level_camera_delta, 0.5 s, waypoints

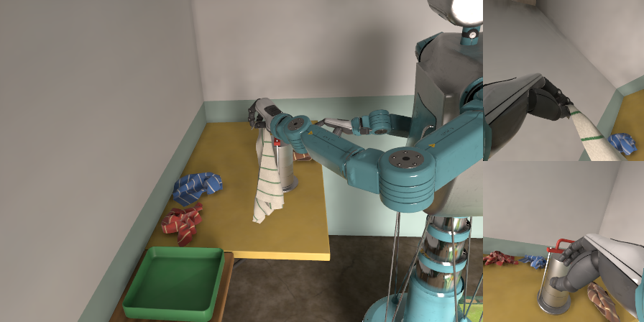R 211 647 1257, -70 71 -9, -60 -50 62, 38, tips 15 20 124, 21 73 125, 4 74 125. L 6 451 1031, -39 64 66, 35 77 -54, 0, tips 15 -40 125, 24 -48 125, 4 -47 125. Base. Camera 865, -4 48 87, 100 8 0

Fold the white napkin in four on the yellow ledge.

R498501491473517500501t499500500i500500500m500500500 L507501496497512499500t502481493i496511495m501505497 B500500500
